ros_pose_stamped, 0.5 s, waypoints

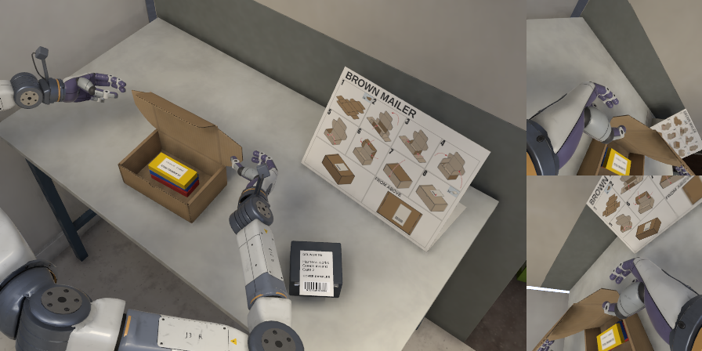R 643 -111 195, 31 93 -18, 85 -35 -38, 46, tips 15 16 124, 24 77 125, 6 78 125, -10 40 66, -21 39 59. L 609 308 196, 46 -87 -18, -78 -49 38, 45, tips 15 -17 124, 23 -77 125, 7 -78 126, -10 -40 66, -22 -39 60. Base. Camera -1 -675 1219, 48 38 -79, 63 -78 0
right_pose: {position: {x: 0.6431, y: -0.1107, z: 0.1949}, orientation: {x: -0.698, y: -0.318, z: -0.436, w: 0.471}}
right_gripper: {position: 0.0464}
right_thumb: {thumb_x: 0.0149, thumb_y: 0.0161, thumb_z: 0.1243}
right_index: {index_x: 0.0238, index_y: 0.0774, index_z: 0.1251}
right_middle: {middle_x: 0.0059, middle_y: 0.0775, middle_z: 0.1249}
right_ring: {ring_x: -0.0098, ring_y: 0.0402, ring_z: 0.0660}
right_little: {little_x: -0.0210, little_y: 0.0388, little_z: 0.0595}
left_pose: {position: {x: 0.6091, y: 0.3077, z: 0.1963}, orientation: {x: 0.723, y: -0.258, z: 0.473, w: 0.433}}
left_gripper: {position: 0.0453}
left_thumb: {thumb_x: 0.0151, thumb_y: -0.0169, thumb_z: 0.1239}
left_index: {index_x: 0.0234, index_y: -0.0768, index_z: 0.1250}
left_middle: {middle_x: 0.0066, middle_y: -0.0778, middle_z: 0.1256}
left_ring: {ring_x: -0.0100, ring_y: -0.0404, ring_z: 0.0662}
left_little: {little_x: -0.0216, little_y: -0.0393, little_z: 0.0600}
base: {forward: 0.0000, left: 0.0000, turn_left: 0.000}

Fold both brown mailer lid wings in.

right_pose: {position: {x: 0.6536, y: -0.0860, z: 0.1900}, orientation: {x: -0.698, y: -0.318, z: -0.435, w: 0.471}}
right_gripper: {position: 0.0459}
right_thumb: {thumb_x: 0.0154, thumb_y: 0.0151, thumb_z: 0.1245}
right_index: {index_x: 0.0239, index_y: 0.0775, index_z: 0.1251}
right_middle: {middle_x: 0.0060, middle_y: 0.0780, middle_z: 0.1255}
right_ring: {ring_x: -0.0098, ring_y: 0.0411, ring_z: 0.0661}
right_little: {little_x: -0.0207, little_y: 0.0387, little_z: 0.0595}
left_pose: {position: {x: 0.6236, y: 0.2827, z: 0.1908}, orientation: {x: 0.723, y: -0.257, z: 0.473, w: 0.432}}
left_gripper: {position: 0.0457}
left_thumb: {thumb_x: 0.0152, thumb_y: -0.0166, thumb_z: 0.1240}
left_index: {index_x: 0.0234, index_y: -0.0770, index_z: 0.1250}
left_middle: {middle_x: 0.0066, middle_y: -0.0778, middle_z: 0.1247}
left_little: {little_x: -0.0213, little_y: -0.0394, little_z: 0.0601}
base: {forward: -0.0001, left: 0.0000, turn_left: 0.000}
